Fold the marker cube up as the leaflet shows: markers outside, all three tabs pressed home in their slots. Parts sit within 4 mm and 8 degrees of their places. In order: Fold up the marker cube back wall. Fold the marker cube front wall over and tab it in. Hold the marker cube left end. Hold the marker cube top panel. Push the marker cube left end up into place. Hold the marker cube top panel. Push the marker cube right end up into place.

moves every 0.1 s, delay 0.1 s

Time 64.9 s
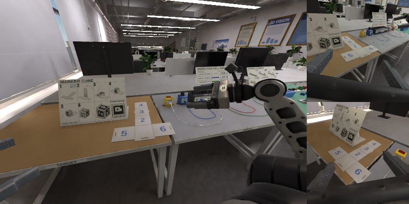C528 R543546350424534555548473583110e610578274 L435551287544518588588513454110e414601197 E464527

hold
E510510
E533535
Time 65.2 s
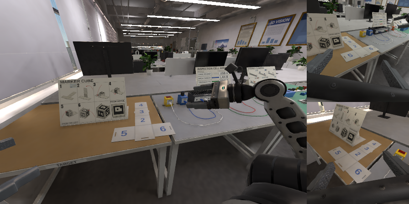C528 R544546350424534556549473583110e611577273 L436551287545518588587513453110e414601198 E465528

E562566
E584589
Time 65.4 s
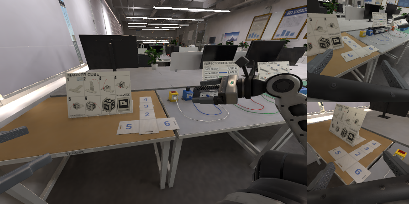C533 R553545347428534561555473579110e614576266 L440550292551518584584513447110e412599204 E469532

E587592
E570574
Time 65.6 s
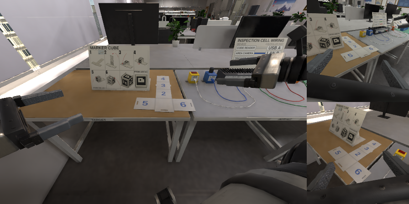C544 R575540337441534574569473567110e619572245 L454545304566518573572513432110e409595224 E480543

hold
hold
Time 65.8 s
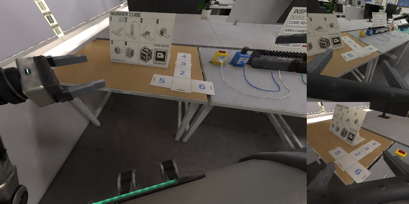C555 R592537325455534583580473554110e620568227 L467542314578518560559513420110e410591242 E490554

hold
hold
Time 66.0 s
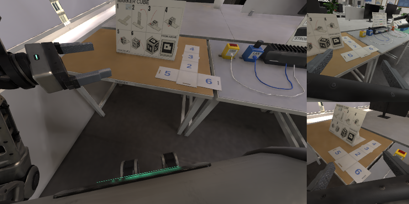C556 R594536323456534583581473553110e620568225 L469541315579518559557513419110e410591244 E491555

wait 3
R500499500 L500499500
R500493500e500493500 L500493500e500493500
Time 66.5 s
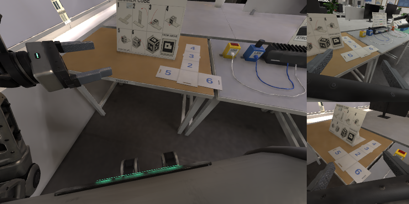C556 R594536323457534584581473553110e620567225 L469541315579518559557513419110e410591244 E491555

R500485500e500484500 L500485500e500484499
R500478500e500479501 L500478500e500479501
